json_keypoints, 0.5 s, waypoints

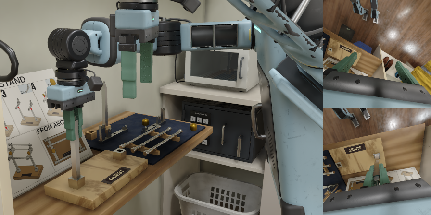R 517 44 168, 0 0 -100, 29 96 0, 14. L 321 206 334, 0 0 -100, 0 100 0, 110. Base. Camera 181 787 462, 16 -95 -28, -98 -17 2
{"right": {"points": [516.9, 43.3, 287.6, 511.7, 27.8, 167.5, 521.3, 59.9, 167.6]}, "left": {"points": [321.4, 205.8, 454.1, 321.3, 270.8, 334.1, 321.5, 140.8, 334.2]}, "base": [0.0, 0.0, 0.000]}

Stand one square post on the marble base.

{"right": {"points": [516.4, 44.9, 285.6, 507.7, 17.9, 165.7, 523.5, 71.1, 165.4]}, "left": {"points": [321.5, 205.9, 453.9, 321.4, 270.9, 333.9, 321.6, 140.9, 333.9]}}
